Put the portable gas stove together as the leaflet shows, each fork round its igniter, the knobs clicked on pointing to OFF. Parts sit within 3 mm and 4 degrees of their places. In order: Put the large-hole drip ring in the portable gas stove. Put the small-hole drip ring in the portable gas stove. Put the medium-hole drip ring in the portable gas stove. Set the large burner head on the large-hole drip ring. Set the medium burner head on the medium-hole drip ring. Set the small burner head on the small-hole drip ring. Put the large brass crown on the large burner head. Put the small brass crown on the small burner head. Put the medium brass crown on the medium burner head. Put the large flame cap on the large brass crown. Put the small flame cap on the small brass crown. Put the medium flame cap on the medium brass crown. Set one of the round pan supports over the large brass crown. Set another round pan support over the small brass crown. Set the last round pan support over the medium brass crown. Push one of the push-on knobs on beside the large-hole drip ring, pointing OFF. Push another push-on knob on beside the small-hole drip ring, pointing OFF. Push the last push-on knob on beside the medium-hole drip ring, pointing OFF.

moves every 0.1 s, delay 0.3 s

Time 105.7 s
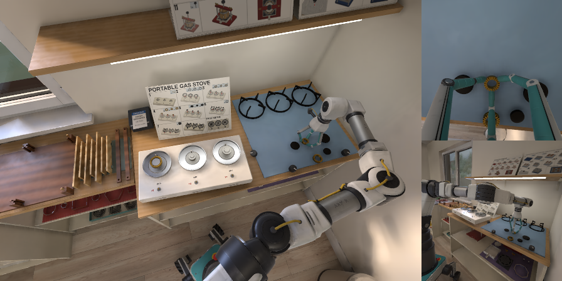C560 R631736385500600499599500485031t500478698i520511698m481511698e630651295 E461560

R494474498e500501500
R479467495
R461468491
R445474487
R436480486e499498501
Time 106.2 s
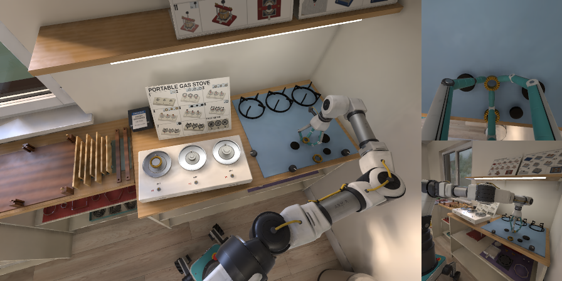C560 R629731385500600500599500485031t500478698i520511698m481511698e630651295 E461560

R433484485e497501507
R432485485e496502510
R432485485e495501513
R432485485e493501518
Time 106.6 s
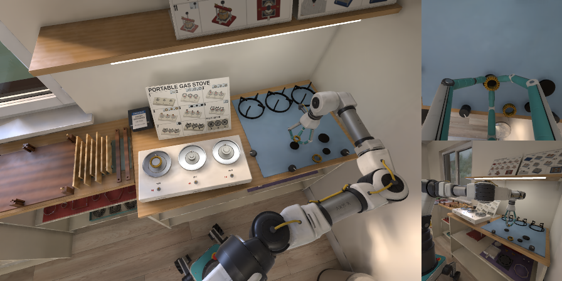C560 R614724383500600500599500485031t500478698i520511698m481511698e630650294 E461560

R432486485e491502522
R431486485e490503524
R432486485e487503528
R432486485e484504532
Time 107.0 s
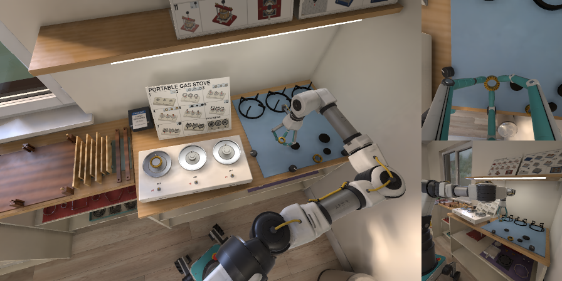C560 R588718377501600500599499485031t500478698i520511698m481511698e629650297 E461560

R432486485
R432486485
R432486484
R432487485
